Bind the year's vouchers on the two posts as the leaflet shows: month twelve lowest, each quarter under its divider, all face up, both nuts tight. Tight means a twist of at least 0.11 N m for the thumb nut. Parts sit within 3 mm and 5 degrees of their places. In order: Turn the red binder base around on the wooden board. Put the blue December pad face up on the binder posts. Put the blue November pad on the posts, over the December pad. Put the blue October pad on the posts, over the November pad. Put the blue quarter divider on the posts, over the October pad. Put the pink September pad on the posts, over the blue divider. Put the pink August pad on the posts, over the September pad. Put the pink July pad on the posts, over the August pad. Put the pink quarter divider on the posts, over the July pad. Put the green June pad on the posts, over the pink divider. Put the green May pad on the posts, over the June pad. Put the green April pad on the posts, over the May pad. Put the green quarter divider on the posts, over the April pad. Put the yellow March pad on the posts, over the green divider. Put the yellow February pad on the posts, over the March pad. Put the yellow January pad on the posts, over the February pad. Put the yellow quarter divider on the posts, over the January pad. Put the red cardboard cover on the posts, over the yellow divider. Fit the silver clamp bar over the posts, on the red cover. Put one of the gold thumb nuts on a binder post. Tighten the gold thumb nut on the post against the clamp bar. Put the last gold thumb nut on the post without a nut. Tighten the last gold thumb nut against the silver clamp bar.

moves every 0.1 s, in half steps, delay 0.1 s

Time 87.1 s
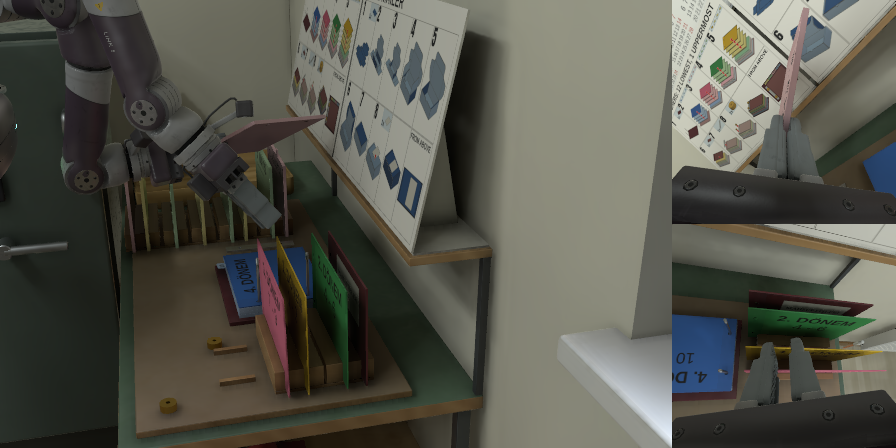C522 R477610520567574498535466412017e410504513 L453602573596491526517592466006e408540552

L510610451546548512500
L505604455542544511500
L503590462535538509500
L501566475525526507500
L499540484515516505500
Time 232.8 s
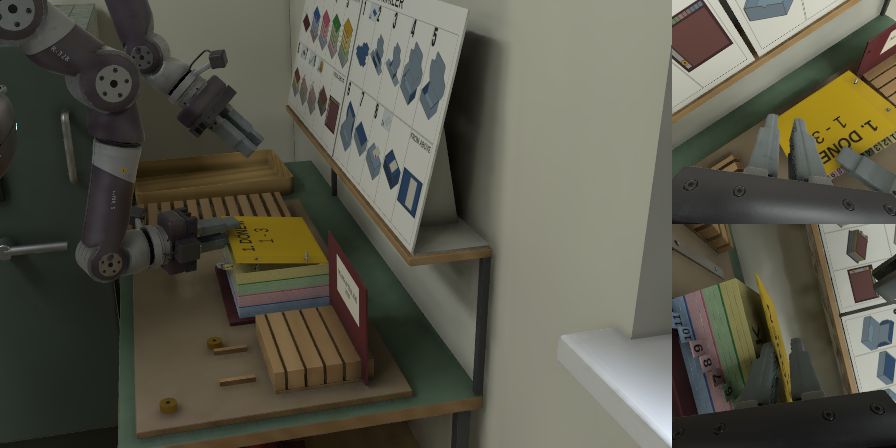C522 R456631567581505559510401494017e415561537 L465600578573568495460536416016e394498585

R473498535
R470496535
R472494528
R481488515503504500500
R492478497508508500500
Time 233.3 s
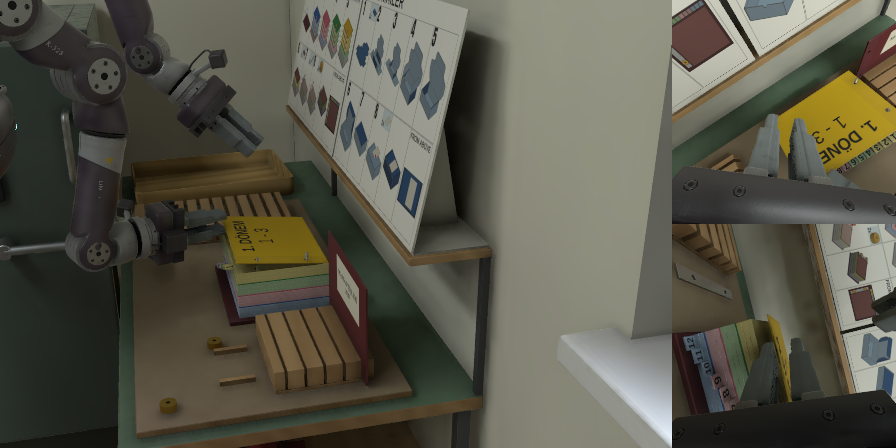C522 R450630574582504558510401493017e407560546 L465600578573568495460536416016e394498585

R511466474518518505500
R534458448531532510500
R551454425542544511500
R564452407550552514500
R570452399554558516500
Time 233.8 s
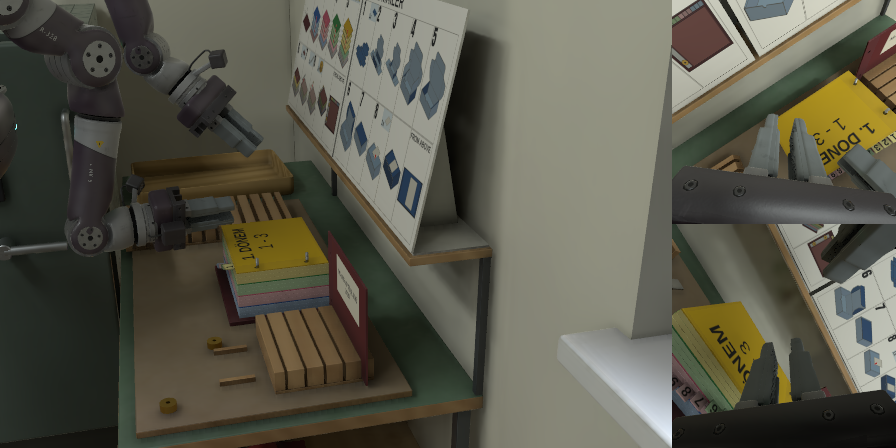C522 R460619559595499530512409460017e408552545 L465600578573568495460536416016e394498585

R569454395556560514500
R562460393557560516500
R558464394556562517500
R555470399556562517500
R552476408556560517500
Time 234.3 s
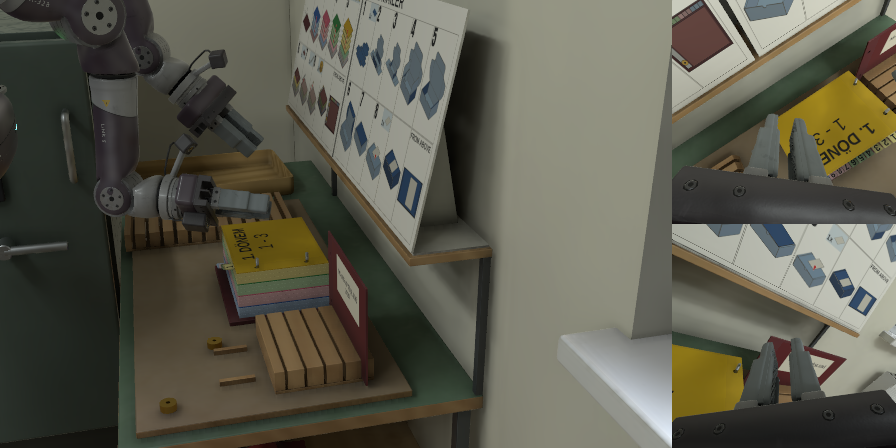C522 R477609531597513478489444418017e412535538 L465600578573568495460536416016e394498585

R550480415556560517500
R545486422556560517500
R543490431556560517500
R541494444557560519500
R539500457557560519500
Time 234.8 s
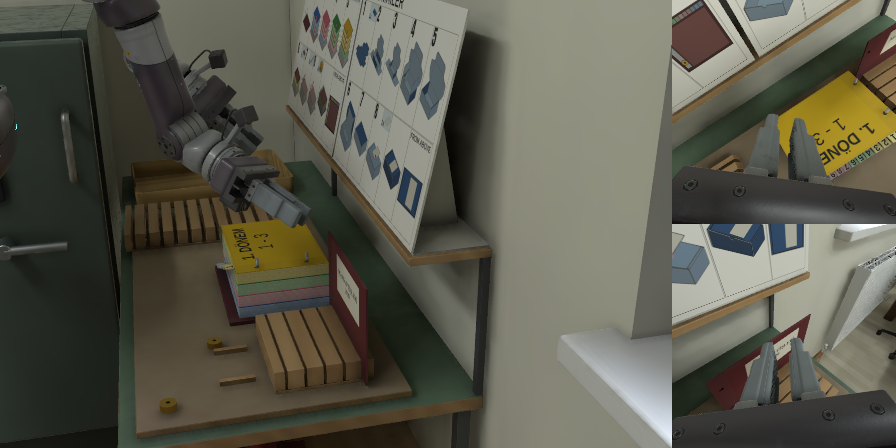C522 R490607511570547447447485416017e418519527 L465600578573568495460536416016e394498585

R537506467556558517500
R535508479556558517500
R534508493557558516500
R531510504553554514500
R525510510547548514500
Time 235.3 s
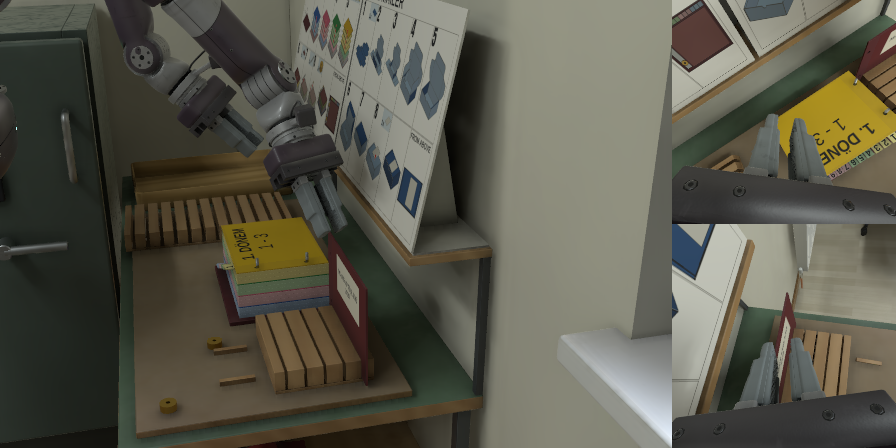C522 R501610507529585456409510459017e429519518 L465600578573568495460536416016e394498585

R518508514539538511500
R511504512528526507500
R503502506515514505500
hold
hold
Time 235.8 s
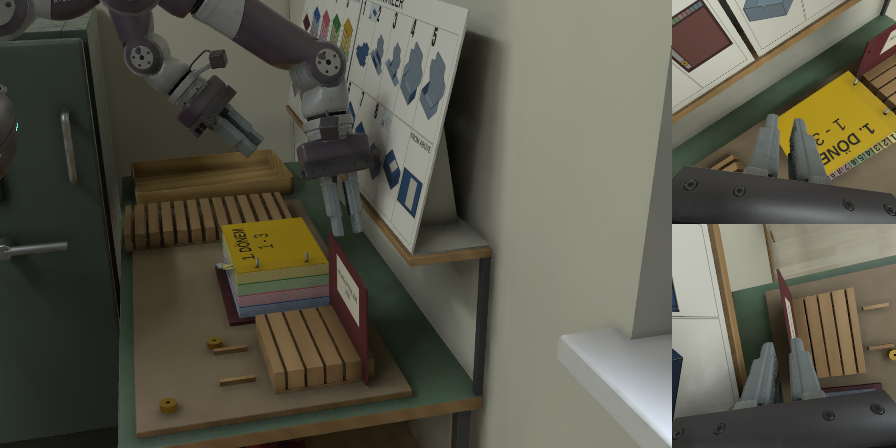C522 R504611509518593468403511476017e434524515 L465600578573568495460536416016e394498585

R497498500
hold
R499502499
R499510496
R499520493
R501530489
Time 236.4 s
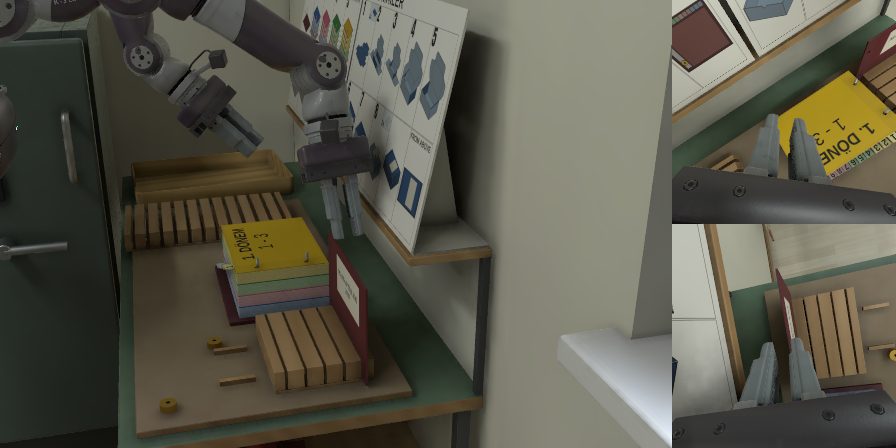C522 R504613508518593468403510476017e434526514 L465600578573568495460536416016e394498585

R501536486
R501538486
R501532489
R500524492
R497514494
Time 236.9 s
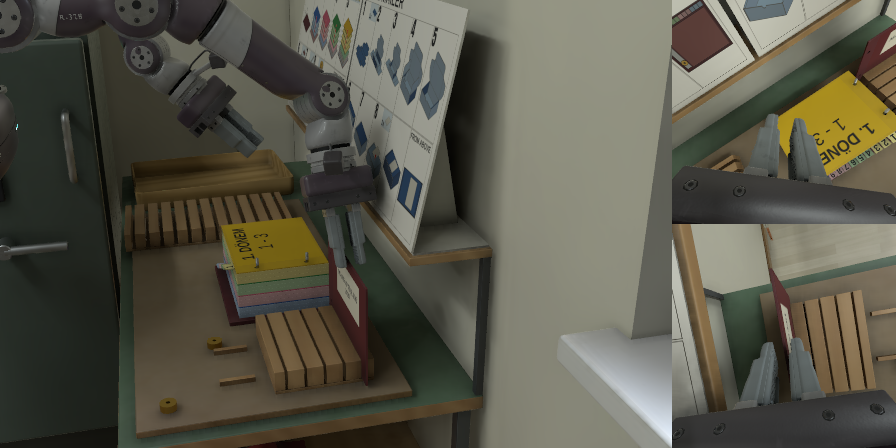C522 R505622504518593468403510477017e437533513 L465600578573568495460536416016e394498585

hold
R497498500
hold
hold
R499498501500500500483
hold
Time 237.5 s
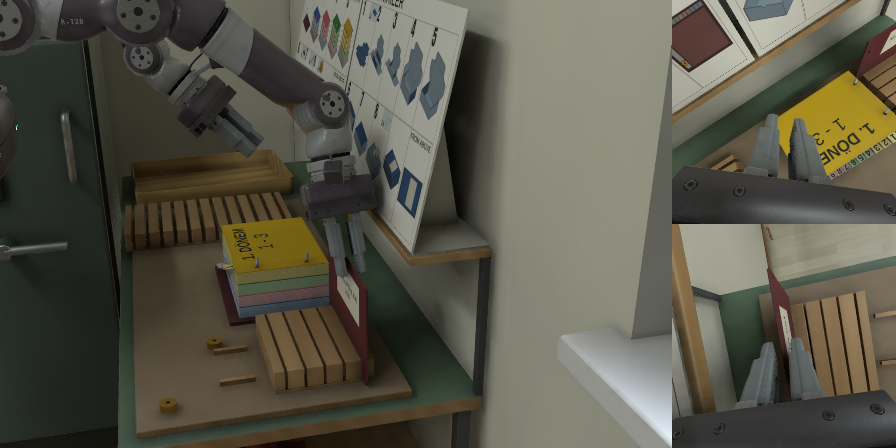C522 R505624504518593468403510476016e437534512 L465600578573568495460536416016e394498585

R497498500
hold
hold
hold
R503492500502500496500
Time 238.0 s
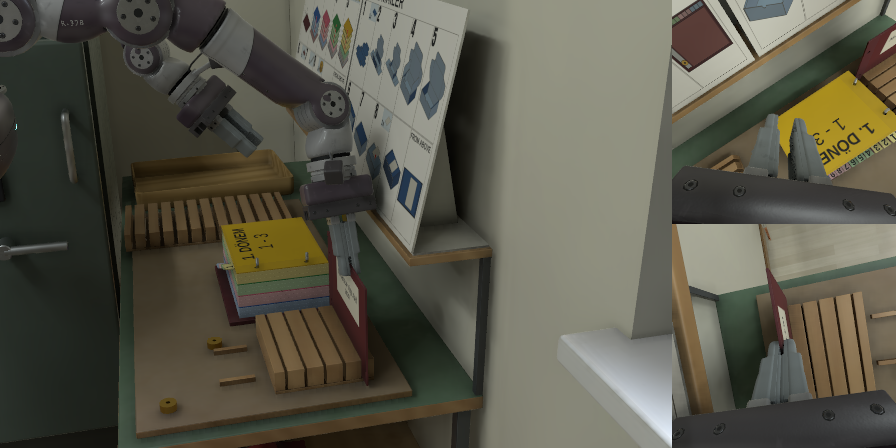C522 R505624504516593468403509476003e437534512 L465600578573568495460536416016e394498585

R503484500
R501472501
R500464503500500497500
R497450506500500500500
R497438508500500503500
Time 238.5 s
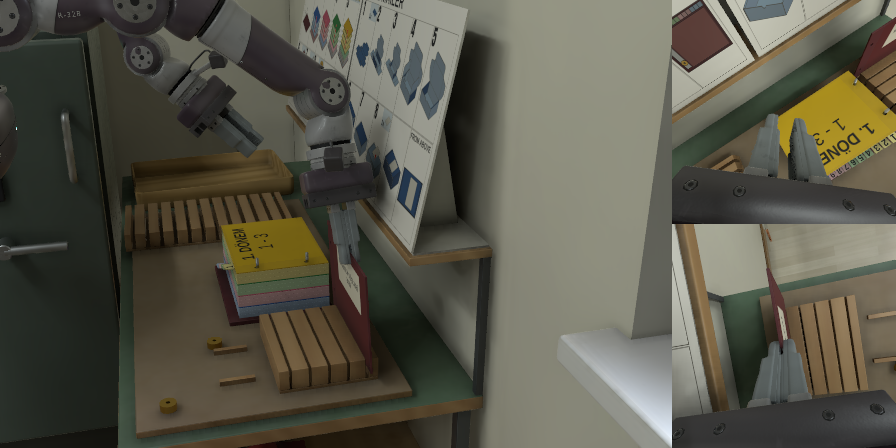C522 R505616504516593468403509476002e436529512 L465600578573568495460536416016e394498585

R492428512498500507500
R486422518498500510500
R485416525498500507500
R484414528497500506500
R483416529497500503500
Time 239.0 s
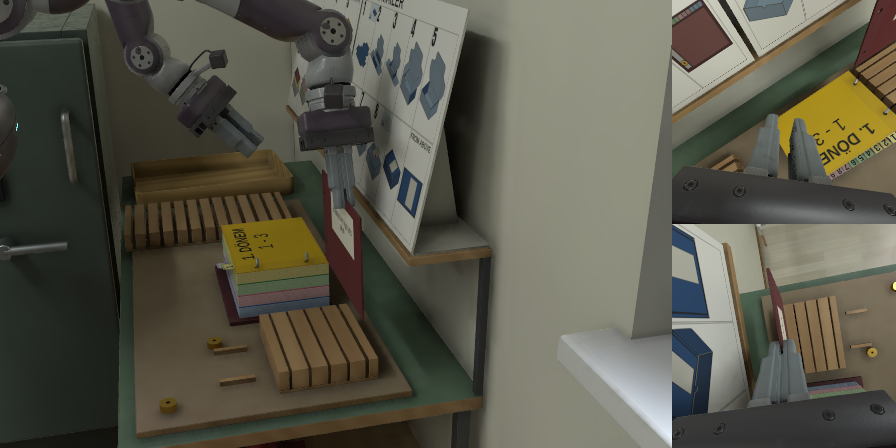C522 R502596509511593466403503476002e432518515 L465600578573568495460536416016e394498585

R479422527496496501500
R468432515487486498500
R457444501476478495500
R446458484466466493500
R438470476457458491500
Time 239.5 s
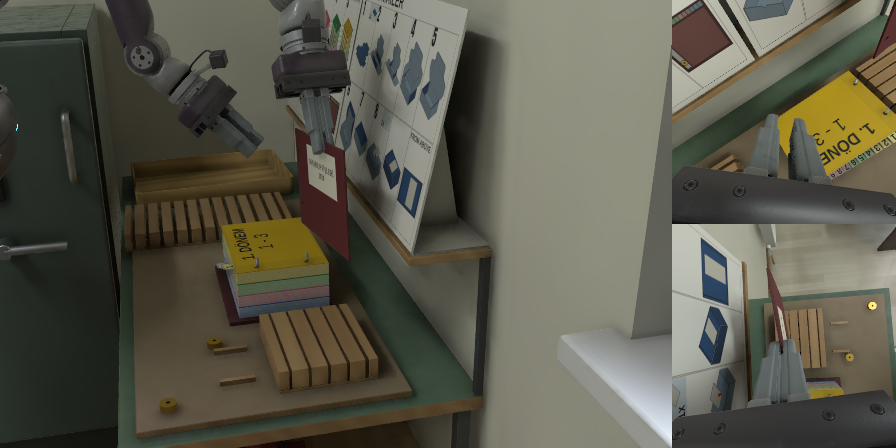C522 R493580511522586454409501459002e420502518 L465600578573568495460536416016e394498585

R438482476452454489500
R443492481450450489500
R448500490450450489500
R452508500450450489500e470498524
R456516510450450489500e487514530
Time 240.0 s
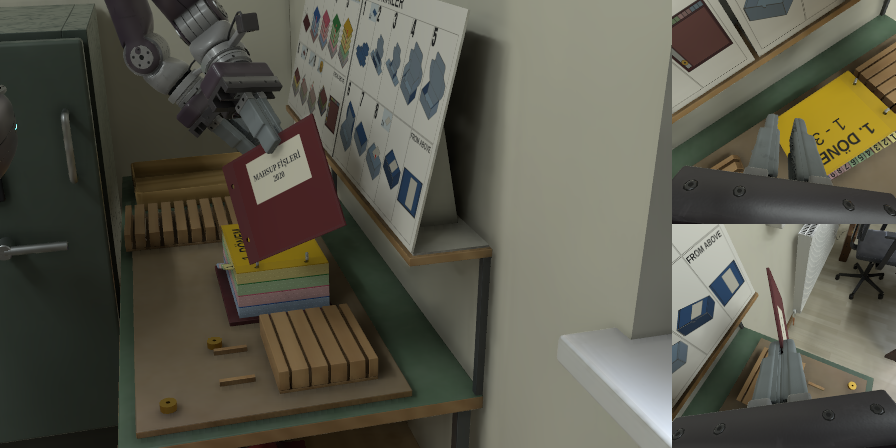C522 R478579507556555438435482426002e406495523 L465600578573568495460536416016e394498585

R459520518451450488500e494528535
R463528528452450489500e501548537 Le501502499
R467534535452450489500e508564541 Le504500499
R469540544451450488500e513580545 Le504500499
R472546550451450488500
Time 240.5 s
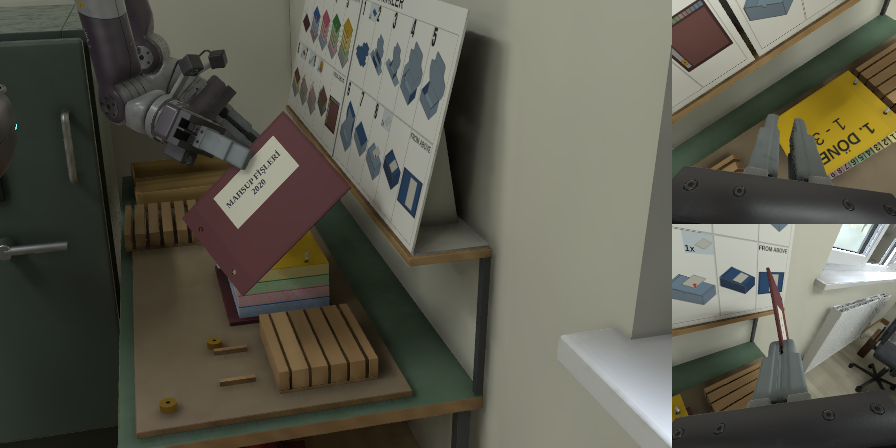C522 R469588515587520455469450419002e407509534 L465600578573568495460536416016e395498585

R473552557451450488500
R476556562448450487500
R478562568448450487500
R478566574451450488500
R479568578451448488500
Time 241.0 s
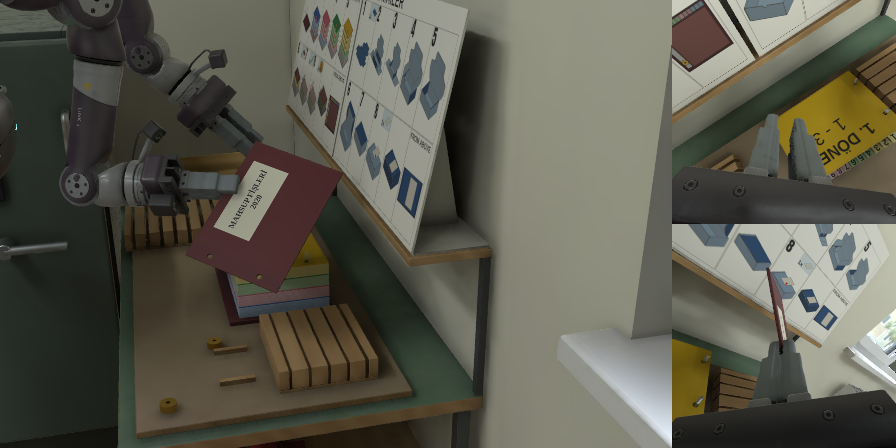C522 R462606536600495501497416446002e411538542 L465600578573568495460536416016e395498585

R479572581451448488500
R480574583451450488500e507582472 Le503500500
R480574583450450489500
R482566576454454491500
R485556567461460489500
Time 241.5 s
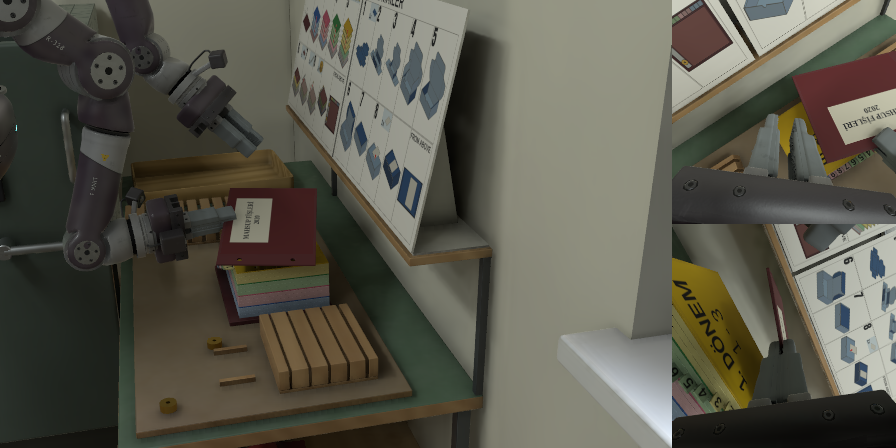C522 R457624556590495543502401484002e414560538 L465600578573568495460536416016e395497585

R491538546471472491500e498520474
R494522527480484496500
R498508510490492498500
R500502503
hold
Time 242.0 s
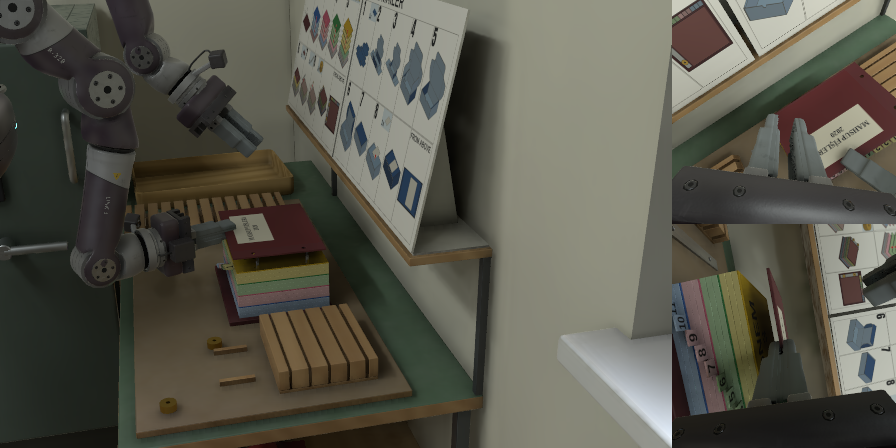C522 R456630564582499557499400499002e414563534 L465600578573568495460536416016e395497585

hold
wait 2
R500500503499500499500
R501502507
R501504507499500499500
R500504503
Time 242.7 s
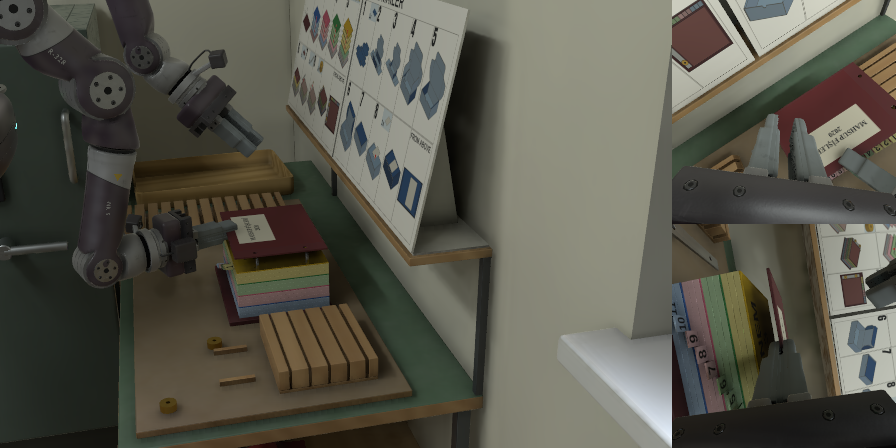C522 R457630565582499557499400500002e413563535 L465600578573568495460536416016e395497585

R499506501500500497500
R497510500
R497508500
R499506499
hold
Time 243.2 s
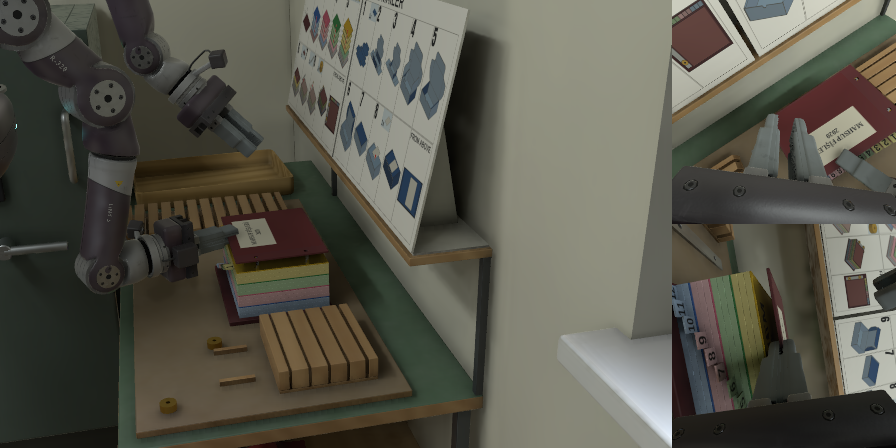C522 R457633565582498557498400500002e413566535 L465600578573568495460536416016e395497585

hold
hold
R499496501501500501500
R499492501503500503500
R499490499506500503500
R499490499507500505500
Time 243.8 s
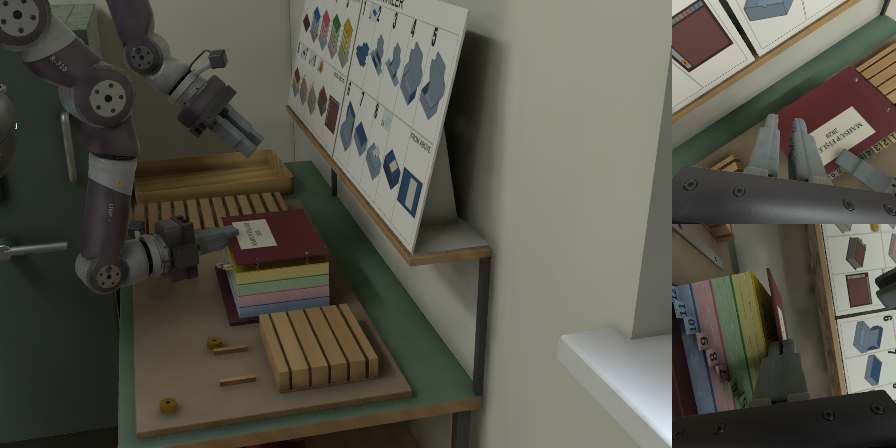C522 R457632565582499557500400498002e413565535 L465600578573568495460536416016e395497585

R499488499508500506500
R499488499508500506500
R500490497507500505500
R499492499504500502500
R499494499503500500500
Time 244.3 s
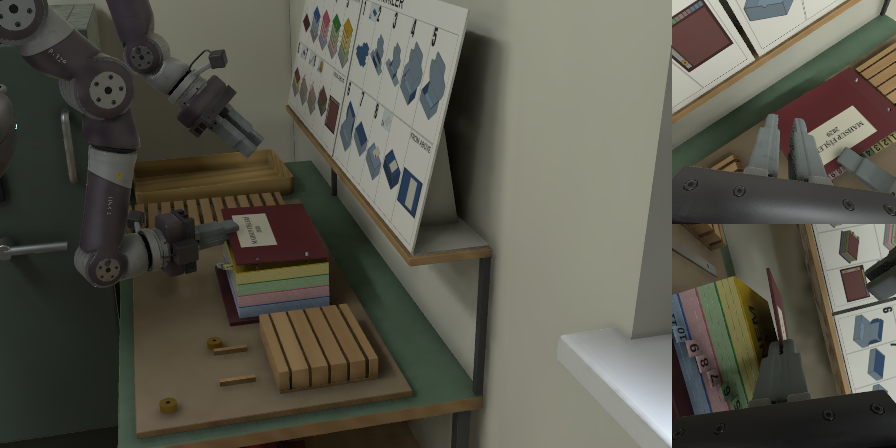C522 R457630565582500557505400492002e413563535 L465600578573568495460536416016e395497585

hold
hold
hold
R499498501500500500514 L500498500507506499521
L503498503514512498500
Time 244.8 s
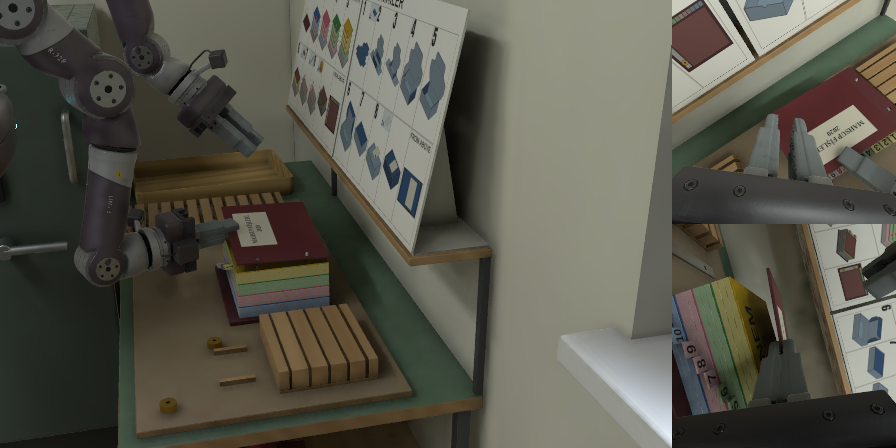C522 R457630565582499557505401491002e413562535 L465600578573568495459538417035e395497585

L505498506526524496500
L508500509540534494500
L512502511550542493500
L515502514557548494500
L516502518561550493500
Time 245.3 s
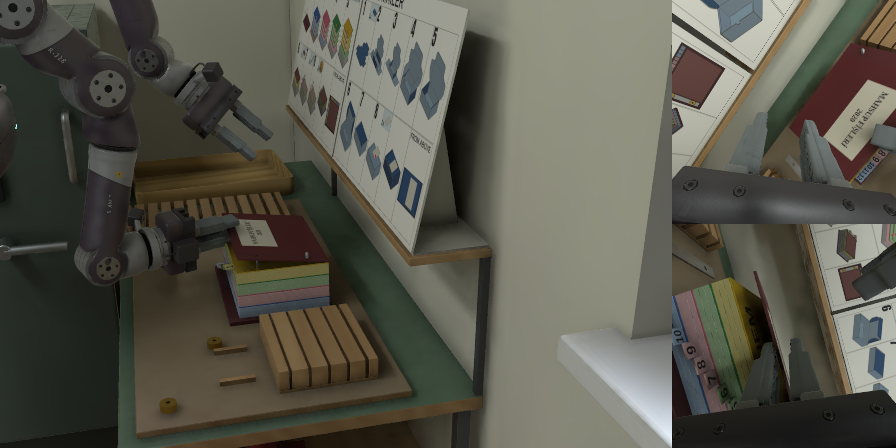C522 R457630565582499557505401491016e413562535 L468601581575566496440566456037e397499586

L516504518560550492500
L519506518561548493500
L522508521561548493500
L524512524561546493500
L527512524563546495500
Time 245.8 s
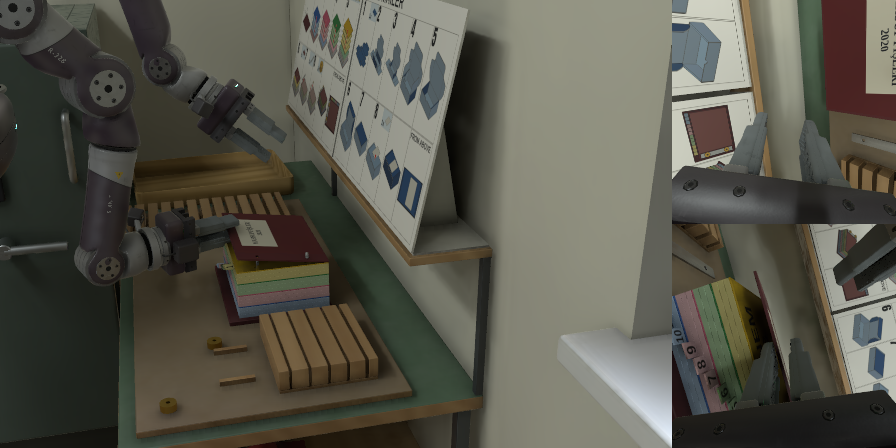C522 R457630565582499557505401491016e413562535 L476604587579562499443574535037e401504589

L528516526564546496500
L528522528562546498500
R497498500 L522536531558542504500
R494498503 L513552532552538513500
R488498511 L493572534541534528500
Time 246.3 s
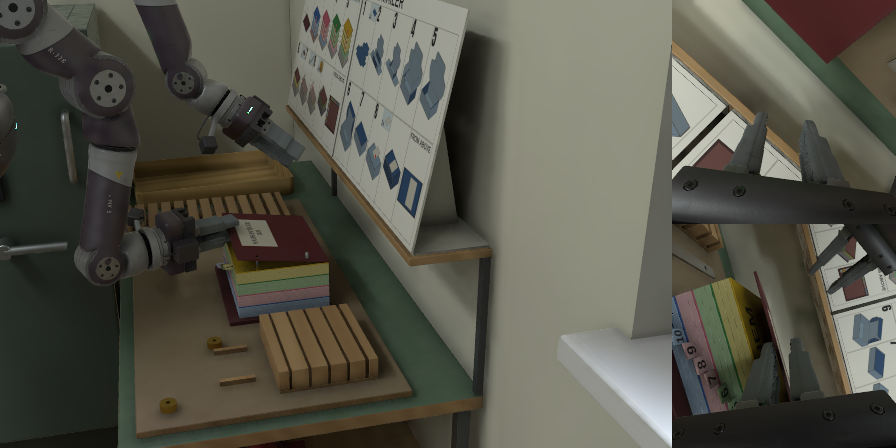C522 R456630565583499556505401491016e413562535 L482615596575566501466537586037e407513594

R483498520 L474590537530526543500
R476498530 L454598539523522552500
R473498535 L443594535517520555500
R476496527 L449574527510514547500
R482494516 L459550521508510536500
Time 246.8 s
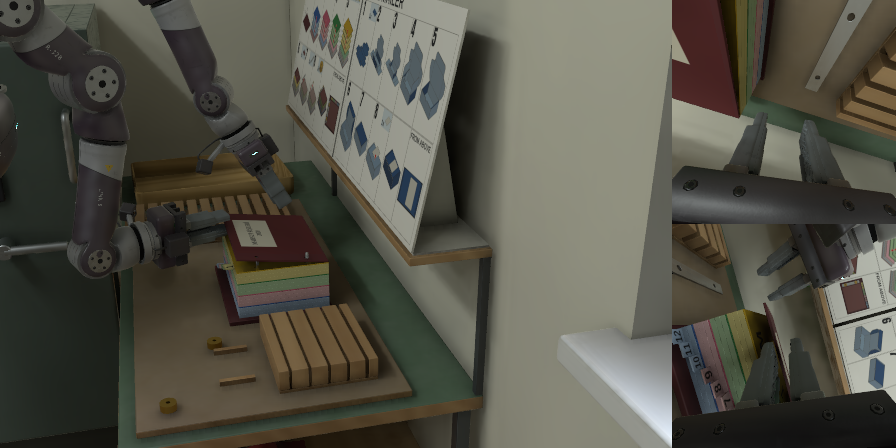C522 R451630573583499556505401491016e407562543 L470639605539592504474507596037e413525599

R485492511 L465540515506508530500
R484480506 L468532513503508527500
R482464500500500500500 L474524510502508523500
R494452487503504503500 L481514506501504513500
R513446470507510510500 L490504501501500504500
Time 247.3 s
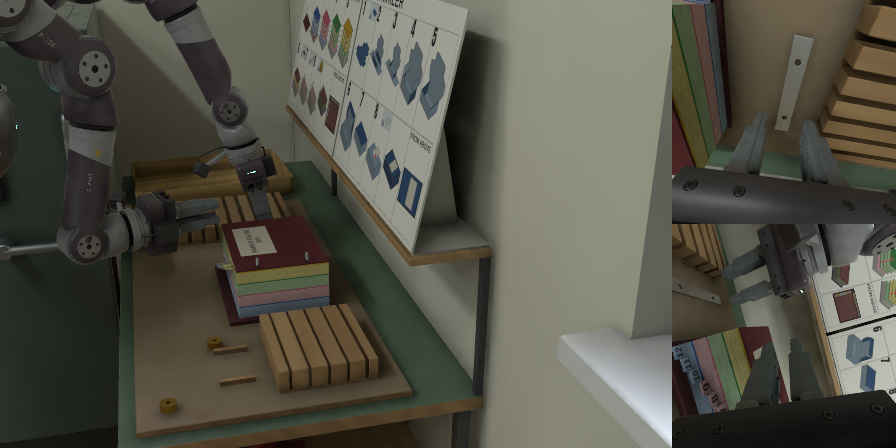C522 R448621572584501555508401490016e404555546 L464647608521598504479501598037e416530601

R537452442514520522500
R558468415521532532500
R569482392526540541500
R570490375532546547500
R564494365534550553500
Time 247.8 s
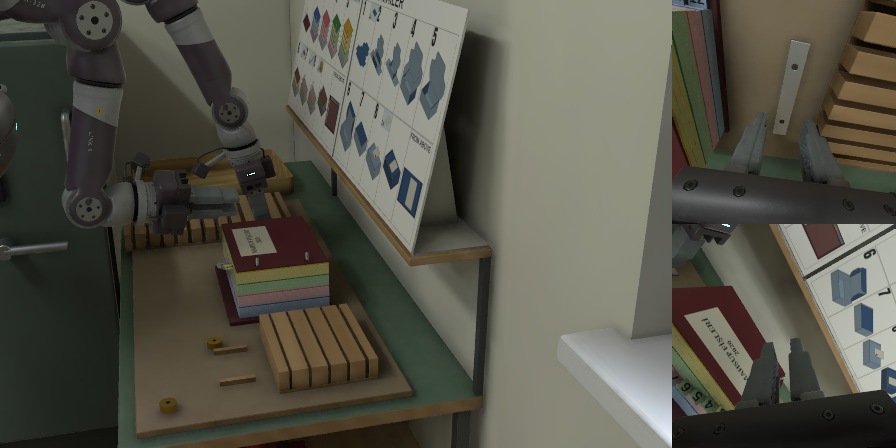C522 R463615549593520532531412465016e413535534 L464647608521598504479500598037e416531601

R558496361533552554500
R553496361533554554500
R547496361534554556500
R542496370533548551500
R536496384527544545500
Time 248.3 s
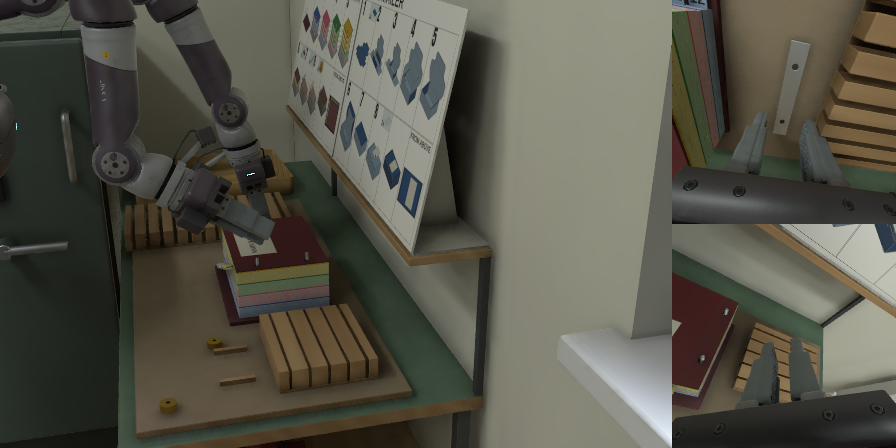C522 R477615513580560504541449424016e418513509 L464646608521598504479500598037e416530601

R526494412519534536500
R516494443514522525500
R507496469506512513500
hold
R497498497
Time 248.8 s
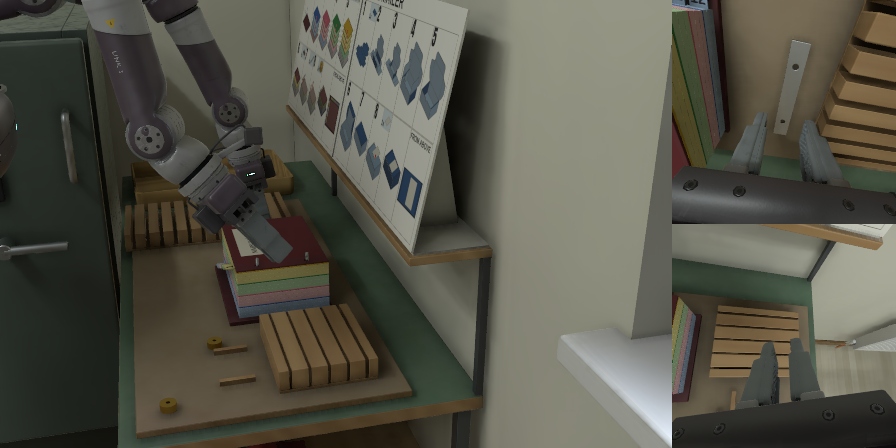C522 R482614499567574498535467412016e418507500 L464646608521598504479500598037e416530601

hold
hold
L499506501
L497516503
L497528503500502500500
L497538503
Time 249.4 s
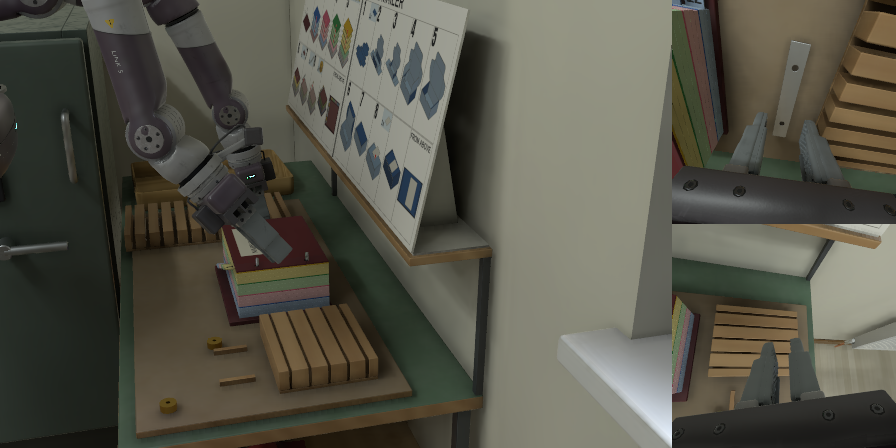C522 R482614499567574498535466412016e418507500 L464650608520598504479500598037e417534601

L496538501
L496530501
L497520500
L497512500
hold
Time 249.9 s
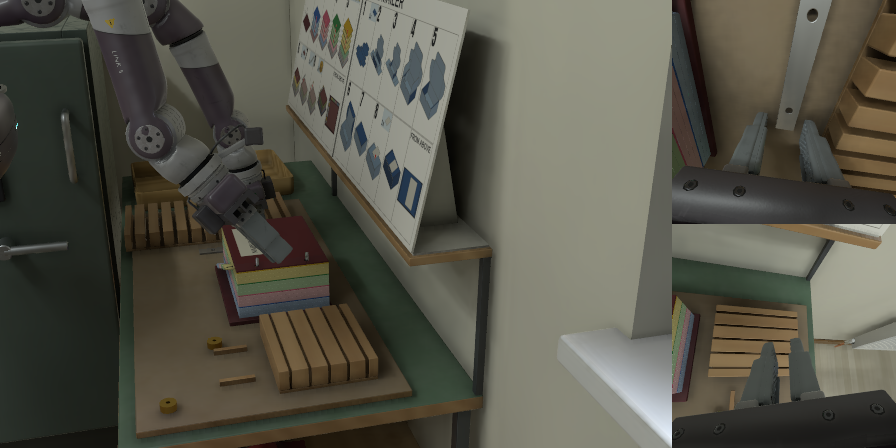C522 R482614499567574498535466412016e418507500 L463658608520598504480500598037e418541602

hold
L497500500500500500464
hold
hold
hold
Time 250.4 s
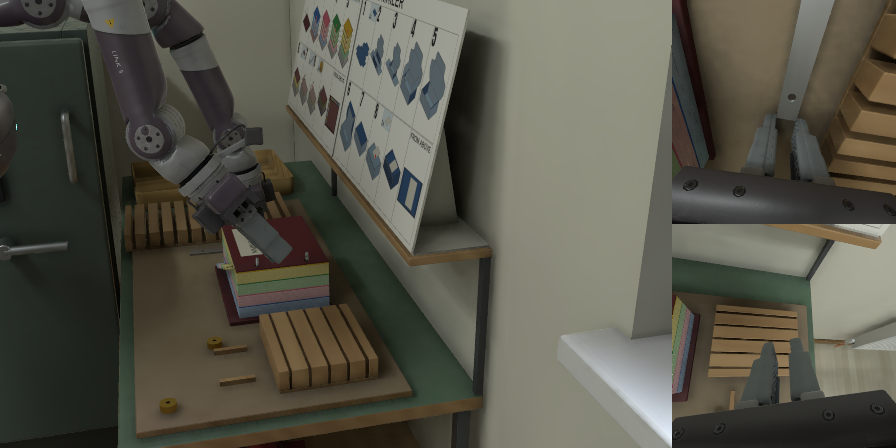C522 R482614499567574498535466412016e418507500 L463658608520598504480500598019e418541602

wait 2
L500492500
L499484499
L497468497
L499452496
L501432486
L503416473
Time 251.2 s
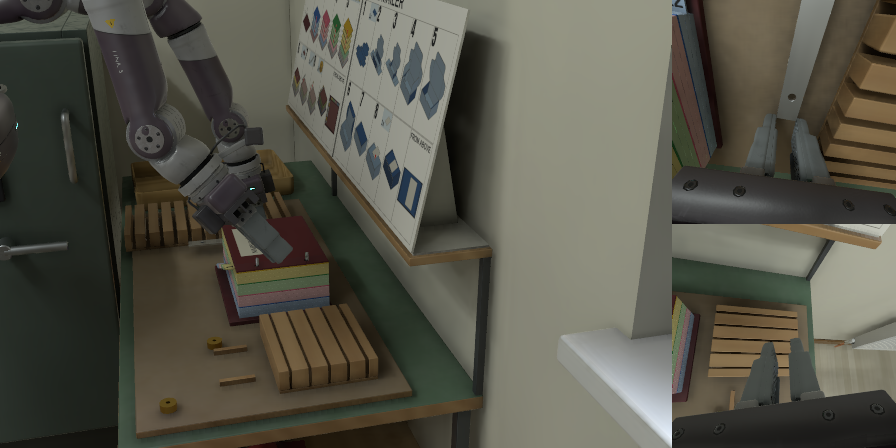C522 R482614499567574498535466412016e418507500 L464650607521598504480500598019e416532600

L507410456500498500500
L509412441
L514424426
L517438412
L521456401500498500500
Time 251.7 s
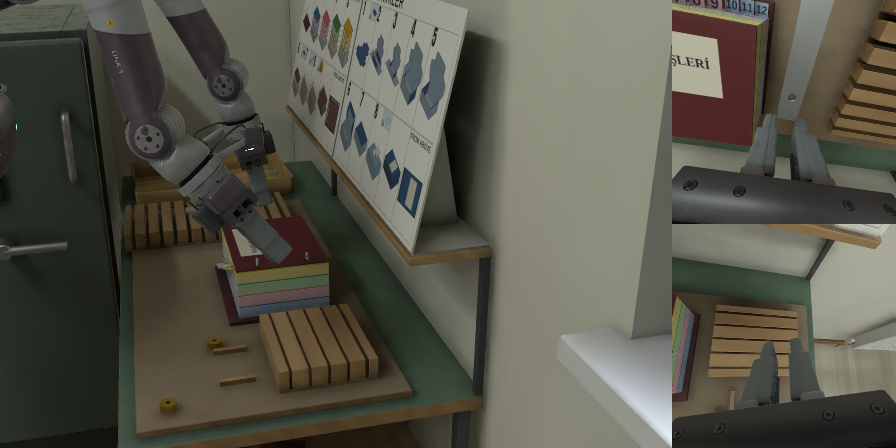C522 R481614499567574498535466412016e418507500 L467628592521598505479500598019e411516588

L522470396
L524484392
L523496391
L523506391
L523512394499498499500
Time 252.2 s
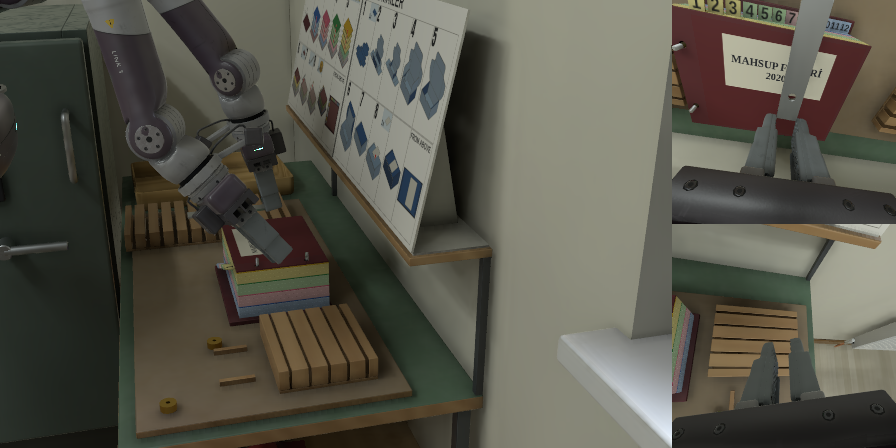C522 R482614499567574498535466412016e418507500 L474624560521598506478499597019e411521571

L521516403
L517518420
L511514444
L506508465
L502502485
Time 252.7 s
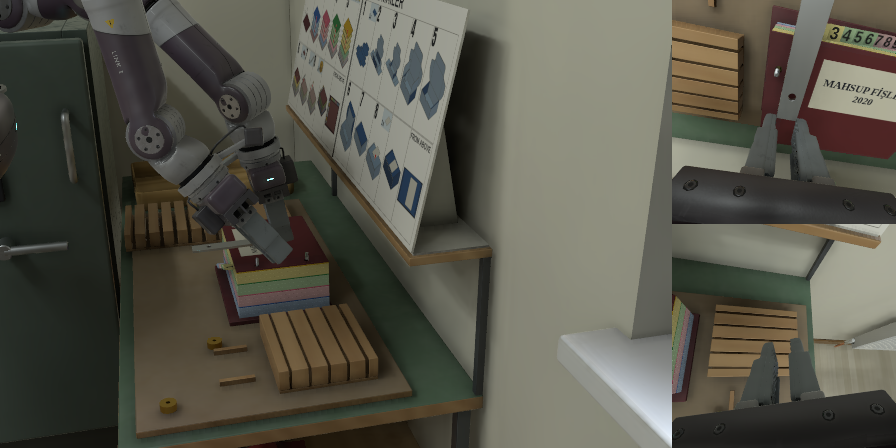C522 R482614498567574498535466412016e418507500 L478628541521598506477499597019e412534560

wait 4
L497498503
hold
hold
hold
L504498513
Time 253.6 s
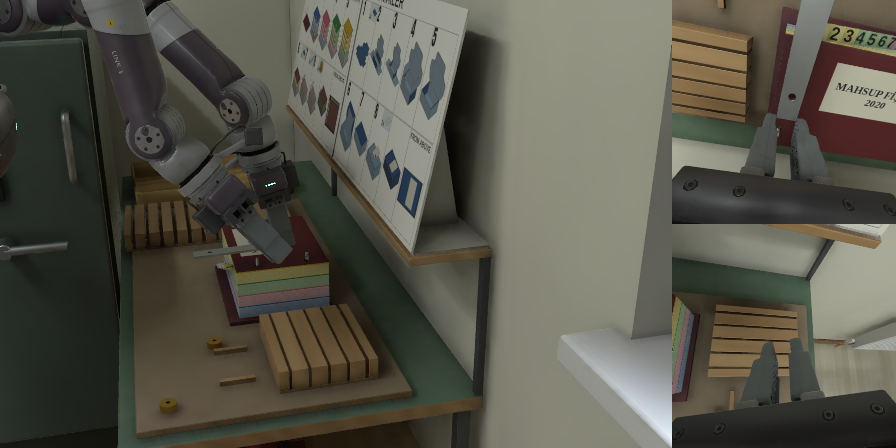C522 R482614498567574498535466412016e418507500 L478628540522598505477500597019e412534560

L510498523
L517500533500500503500
L522502542
L526500544
L525500542
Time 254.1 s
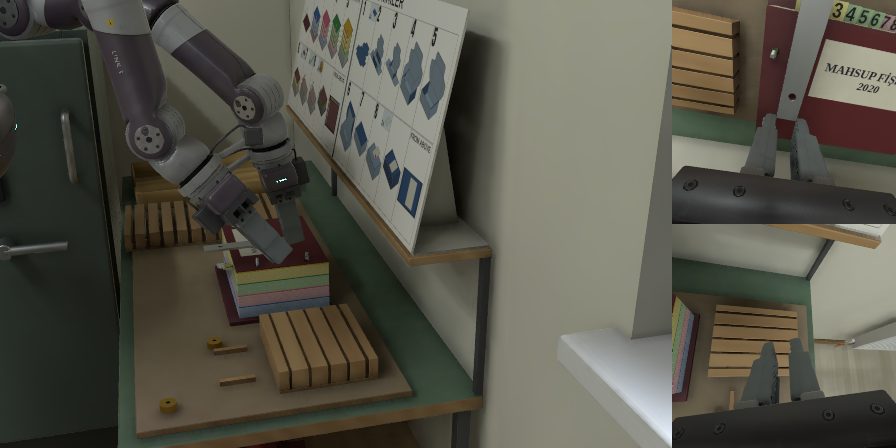C522 R482614499567574498535466412016e418507500 L483629548520598505477499597019e415539566

L517508533
L511514525
L505520514
L500520506
L497514500
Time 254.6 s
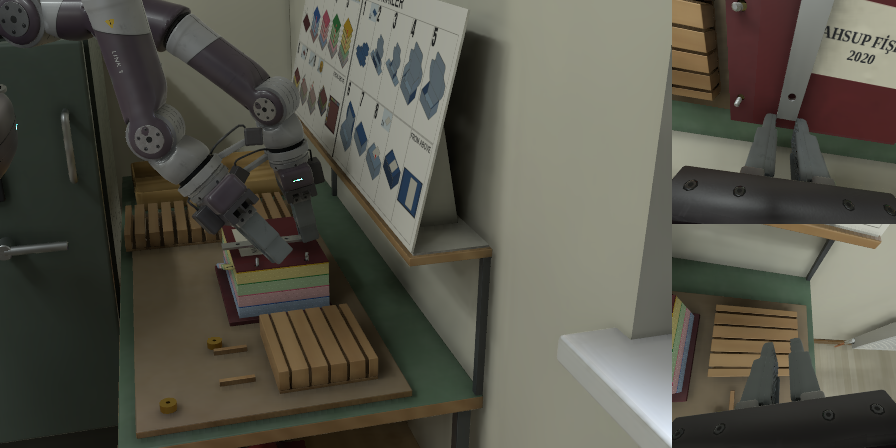C522 R482614498567574498535466412016e418507500 L487634555520598506477499597019e417545569

L497506500
hold
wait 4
L496498501
hold
hold
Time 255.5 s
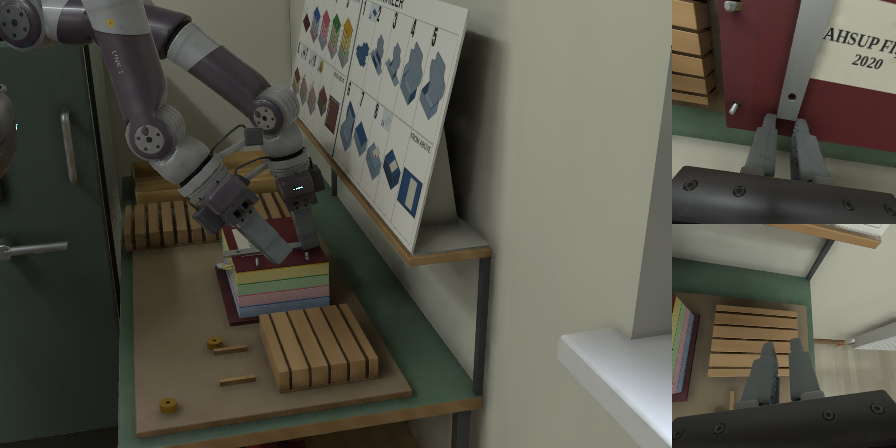C522 R482614498567574498535466412016e418507500 L487635554520598506477499597019e417546569

hold
L496496501500500500517
hold
hold
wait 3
L497492503
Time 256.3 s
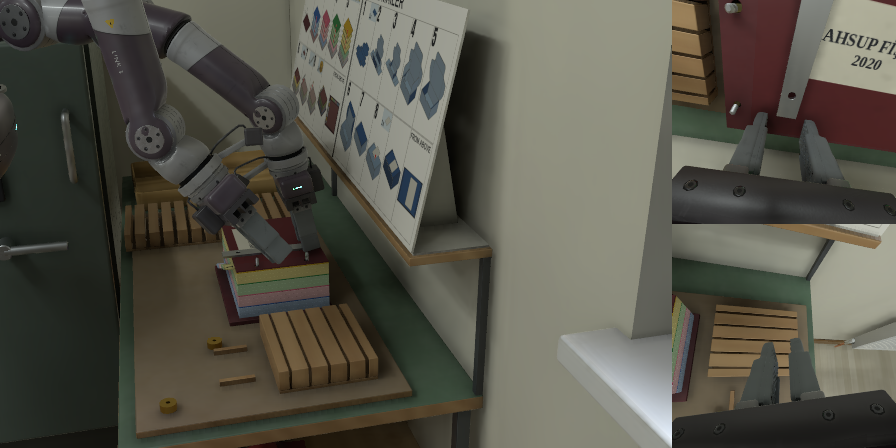C522 R482614499567574498535466412016e418507500 L487635554520598506477499597036e417545569

L496484501
L483478499
L464478492
L445480490499502501500
L435484488
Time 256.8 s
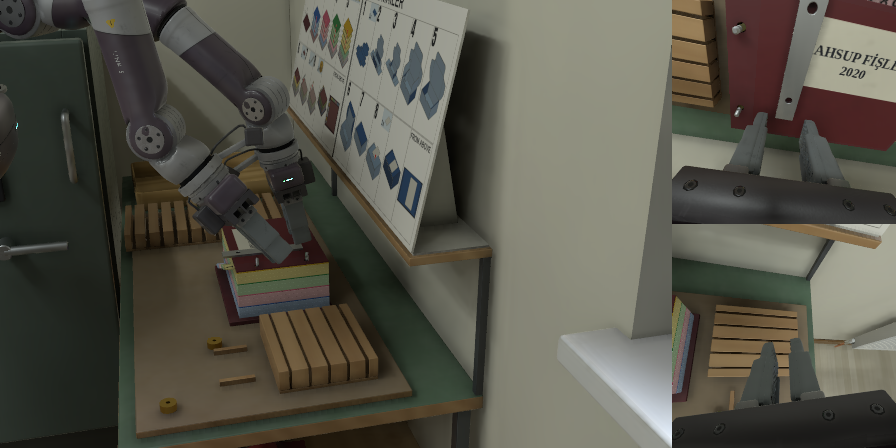C522 R482614498567574498535466412016e418507500 L481630553520598505477500597036e414534568

L438488488500502500500
L452490492
L469494496
L486496499
hold
